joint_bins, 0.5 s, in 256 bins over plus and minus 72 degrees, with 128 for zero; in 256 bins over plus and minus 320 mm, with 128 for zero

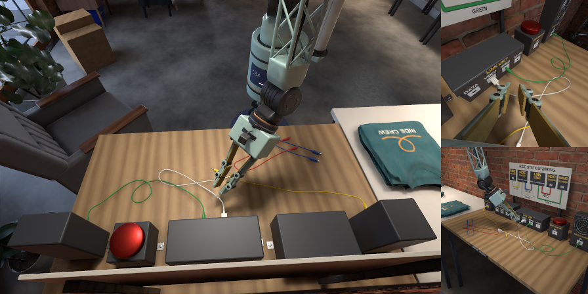R joints -35 44 122 53 -30 -17, 771 352 115, 64 -4 -77, -8 -100 -1, 22. Torso joints 154. Camera 983 574 770, -40 -42 -82, -71 70 -1

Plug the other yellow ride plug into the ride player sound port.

121 133 117 194 115 111 32 128
